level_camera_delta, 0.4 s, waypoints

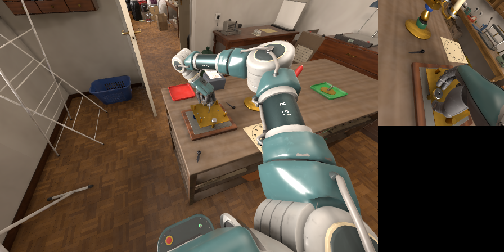R 80 421 512, 0 100 -1, 94 -1 -35, 33, tips 15 23 125, 24 71 125, 6 71 126, -10 40 66, -21 39 60. Base. Head -20 50. Camera 1353, 0 77 64, 100 0 0

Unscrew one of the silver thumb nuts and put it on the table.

R501504501501587499488t500506499i500496500m500493500l501500499 B500500500
